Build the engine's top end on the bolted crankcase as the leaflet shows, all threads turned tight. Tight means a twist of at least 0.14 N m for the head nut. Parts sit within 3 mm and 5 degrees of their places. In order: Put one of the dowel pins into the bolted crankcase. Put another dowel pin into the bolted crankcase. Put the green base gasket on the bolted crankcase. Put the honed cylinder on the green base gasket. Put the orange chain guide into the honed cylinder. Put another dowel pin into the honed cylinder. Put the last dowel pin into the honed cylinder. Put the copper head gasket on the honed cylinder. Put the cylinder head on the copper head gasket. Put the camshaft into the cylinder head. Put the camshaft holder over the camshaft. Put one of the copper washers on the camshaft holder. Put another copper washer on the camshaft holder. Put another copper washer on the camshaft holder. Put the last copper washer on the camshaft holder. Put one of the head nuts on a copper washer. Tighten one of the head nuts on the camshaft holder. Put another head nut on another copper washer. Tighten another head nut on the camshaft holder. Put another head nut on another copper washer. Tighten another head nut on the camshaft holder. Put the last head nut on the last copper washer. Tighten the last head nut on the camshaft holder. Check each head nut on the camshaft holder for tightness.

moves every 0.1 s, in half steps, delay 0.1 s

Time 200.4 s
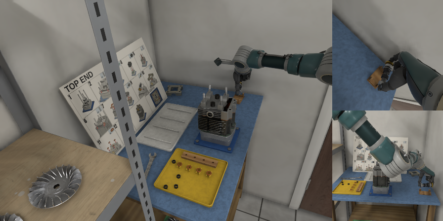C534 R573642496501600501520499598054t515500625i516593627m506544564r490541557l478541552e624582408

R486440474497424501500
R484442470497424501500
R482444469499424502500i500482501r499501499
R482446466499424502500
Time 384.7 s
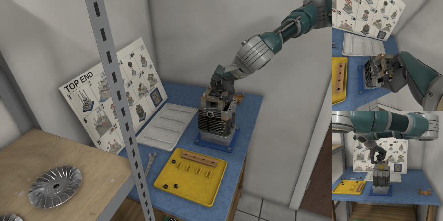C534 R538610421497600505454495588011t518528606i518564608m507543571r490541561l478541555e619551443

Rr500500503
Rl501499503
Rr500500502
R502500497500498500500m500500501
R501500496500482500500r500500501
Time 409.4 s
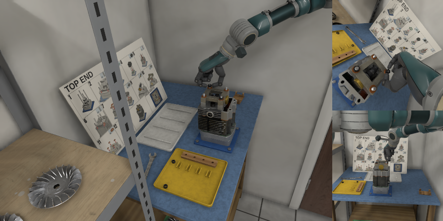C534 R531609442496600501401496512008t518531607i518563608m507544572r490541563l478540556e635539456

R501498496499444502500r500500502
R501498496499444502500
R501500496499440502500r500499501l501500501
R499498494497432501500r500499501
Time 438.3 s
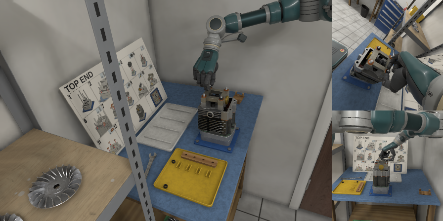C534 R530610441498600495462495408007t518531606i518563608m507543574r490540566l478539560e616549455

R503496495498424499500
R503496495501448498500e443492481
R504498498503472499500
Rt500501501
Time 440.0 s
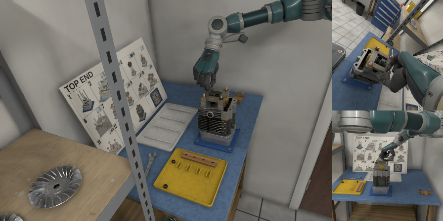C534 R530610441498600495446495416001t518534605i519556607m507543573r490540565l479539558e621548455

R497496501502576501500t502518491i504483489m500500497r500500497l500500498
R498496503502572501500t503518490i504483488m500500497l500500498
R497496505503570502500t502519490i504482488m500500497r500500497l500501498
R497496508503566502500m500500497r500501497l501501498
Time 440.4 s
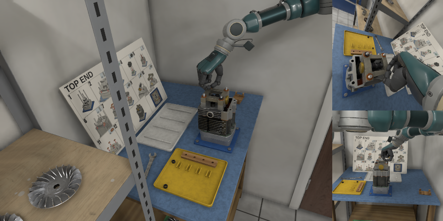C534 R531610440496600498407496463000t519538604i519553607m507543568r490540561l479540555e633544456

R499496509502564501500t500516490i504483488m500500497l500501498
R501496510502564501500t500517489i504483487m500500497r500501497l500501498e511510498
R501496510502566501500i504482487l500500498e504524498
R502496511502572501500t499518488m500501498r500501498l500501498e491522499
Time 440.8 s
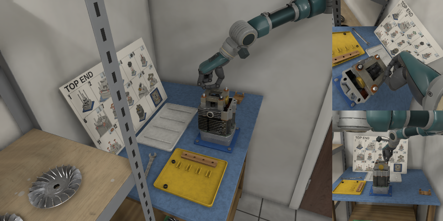C534 R530610440495600500400495508000t521541605i519550607m507544565r490541558l478541553e636544456

R502496511503578499500t500519488e473512501
R505496511503580499500t500519487i505481485m500501499r500502499
R508496510503582499500t500520486
R508498510503582499500i505481484
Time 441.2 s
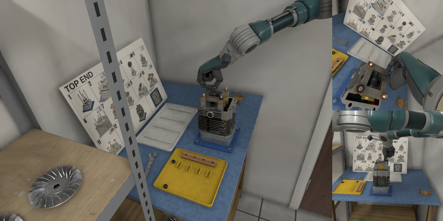C534 R530610440496600502415495553000t521542606i519550608m507545563r490542556l478542551e631548456

R511498509503578499500i505481483
R512496508503552499500t498509495i502492494m500500501r499500501l500499501
Rm500500502r499499502l501499502
Rt500520485i505481483m500500503
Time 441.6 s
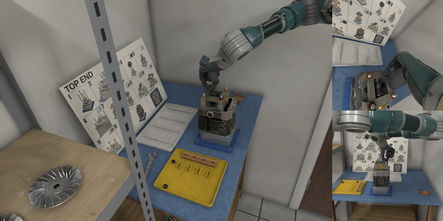C534 R529610441497600504452495588000t521541606i519550608m507545563r490543556l478541551e619551455

Rm500500501
Rm500500499r500501499l500500499
Rt499514490i503487488m500500501r500500501l500500501
Rt497502496i500501495m500498504r500499505
Rt496491500i498512499m499499508r500499504l501498506
Rt496488501i498513500m499498505r500499506l500499503
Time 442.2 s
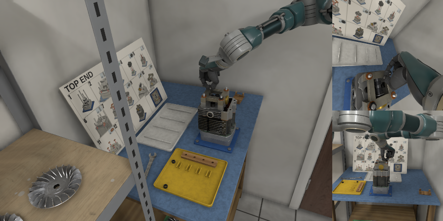C534 R530610441497600504452495588000t521542606i519550608m507544566r490542559l478541553e618552455

Ri499512501m500499504r500499505
Rt498492502i499510501m500500502r500499503l500500502
Ri498508501m500501503r500500502l501499503
Rt500500499i499502500
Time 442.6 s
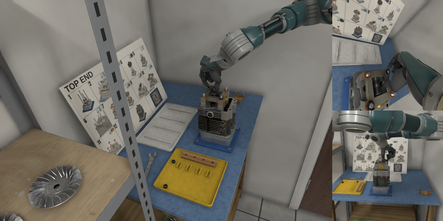C534 R532610442498600505453494588008t517530607i518563608m506542572r490540566l478540557e619551455

Ri500499500
Rt500501500i500498500
hold
hold
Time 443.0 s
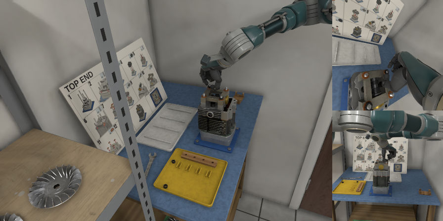C534 R531610442498600505453495588009t517530606i518565608m506543574r490540567l479539559e619551455

R502500497500480500500
R499500494500456500500e542486506
R501500496498432499500
R501498496498414499500
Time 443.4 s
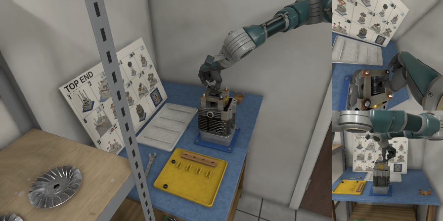C534 R531610442497600505440495580009t517530607i517564608m506543574r490540567l479539559e622550455

R501498498499412502500e567478501
R501498498499418502500
R499498497497424501500
R498498496497428501500
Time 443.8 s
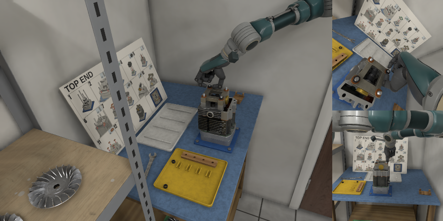C534 R531610442496600502405496531009t517530607i517564608m506543574r490540567l479539559e635546456

R499498497499434502500
R499498497499436502500
R499498497499434502500
R501498496499430502500
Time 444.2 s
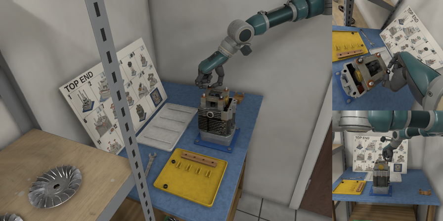C534 R530610442496600499402496482009t517530607i517565608m506543574r490540567l479539560e636545456

R499498494499428502500e465536498
R500498493497424501500
R502500494498408499500
R501496496500394500500
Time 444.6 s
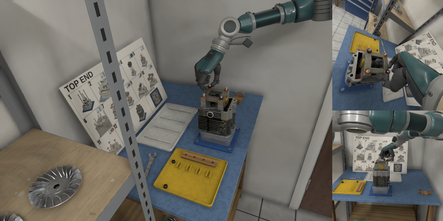C534 R530610441496600496424495435009t517530607i518564608m506543574r490540567l479539560e629550455

R501498496500394500500
R502498494498406499500
R503498495499430497500
R502496497501456498500e448490487
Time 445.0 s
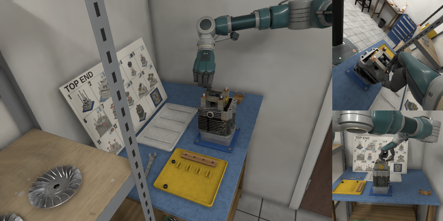C534 R530610441499600494488494401009t517530607i518564608m506543574r490540567l479539560e609555452

R504498498503478499500
hold
hold
hold
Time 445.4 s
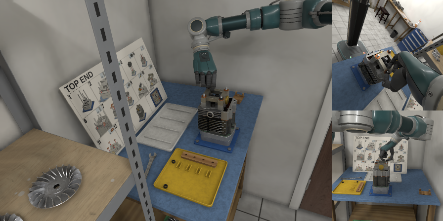C534 R531610440500600494509494401009t517530607i518564608m506543574r490540567l479539560e603553451

hold
Rt500502500i500496500
R502498497500508500500t501504500i501495500
R502498497500534500500i501495500
R502498497500562500500t501499499i501494499
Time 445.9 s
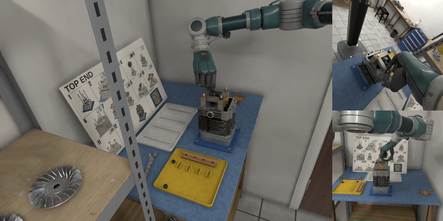C534 R530610441500600495507495400007t517531607i518561608m506543574r490540567l479539560e604553451

R502498497502574501500t500498499i500494500e574492518
R501498496502578501500i500495500
R499498497502580501500t500504498i501497498m500500499r500500499
R499500502500580500500t501513495i502490493m500500497r500500497l500501498
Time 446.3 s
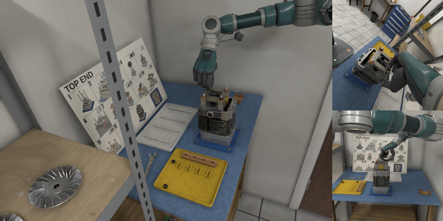C534 R530610440498600496458495409005t518529607i518556609m506543574r490540567l479539560e618552455

R501500503502578501500t502520490i504484488l501500497
R501500503502578501500i504483487m500500497r500500497l501500497
R501498503501576503500t502519489i504482486m500500497r500500497l501501497e548478501
R501498503501572503500m500500497r500500497l501500497
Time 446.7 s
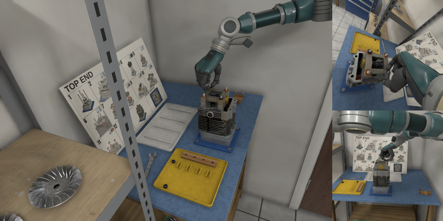C534 R530610441497600497420496441001t518533606i519556608m506543572r490540564l479539557e631550456

R501498503502568501500t502520489i504480486m500500497r500500497l500500498
R502498501501566498500m500500497r500500497l500500498
R503498502501568498500e504512498
R502498504502572501500t503519488i504480485m500500497r500501497l500501498
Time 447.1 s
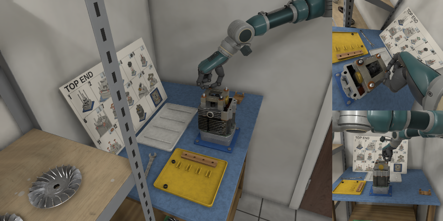C534 R530610441495600500400495494000t517535606i519556608m506543568r490540560l479539554e637547455

R502498504502574501500
R505498503503578499500
R505498503503580499500m500501498r500501499l500501499
R505496503500580500500e443516498
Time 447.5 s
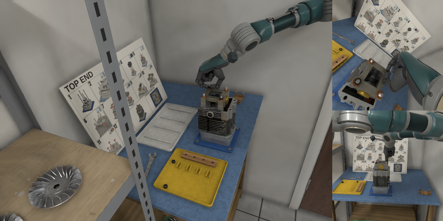C534 R530610441495600502411495545000t518535606i519556608m506543565r490541557l479540552e633551455

R506496502500578500500
R507496500501578498500m500501499r499501499
R507496500501570498500e432508491
R508496498501542498500
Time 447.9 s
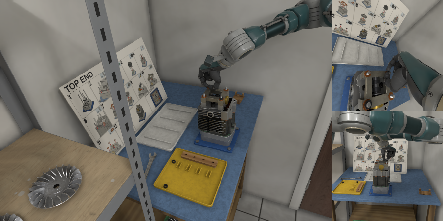C534 R530610442497600504450495587000t518535606i519555608m506545563r490542557l478541551e620555454

hold
hold
Rt503518489i504481487
Rt501509496i501491495
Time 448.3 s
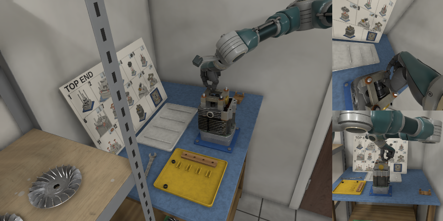C534 R530610442498600505467494594000t518535606i519555609m506545563r490542556l478541551e614555453

Rt500499500i500500499
Ri500501500
Rt500498500i500502500
Rt499497500i500502500
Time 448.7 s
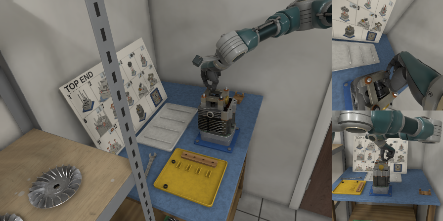C534 R530610442498600505467494594001t518535607i518556609m506545563r489542556l478541551e614555453

Rt498495500i500504500
Rt497492501i499508499m500499505r500500503l500499502
Rt496491501i499506499m500498507r500499504l501498505
Rt496492499i499503499m500499508r500500505l500499504
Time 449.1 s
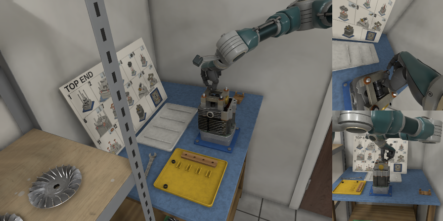C534 R531610442498600505467494594006t520532607i518561609m506545563r490542557l478541552e614555453

Rm500500506r500500504
Rt496493498i500499500m500500505r500500503l500500502
Rt496493498m500500502
Rt495493498m500500502r500500502
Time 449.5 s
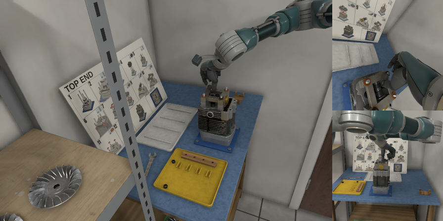C534 R530610443499600505468495595010t519529607i518564608m506544572r490542562l478540556e614555453

Rt495494497r500500502l501500502
hold
Rt496494497r500499501
Rt497494496l500500501
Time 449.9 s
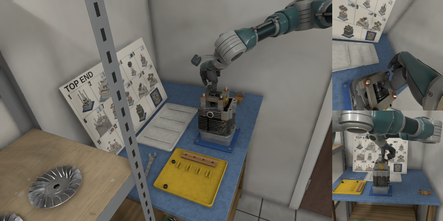C534 R530610443499600505468495595010t518529607i518564608m506543574r490542564l478540558e614555453

Rr500499501
hold
Rt498493496
hold
Rt498492497
Rt498492498
Rt499492498
Rt499492498
Rt499492498
Rt499492499
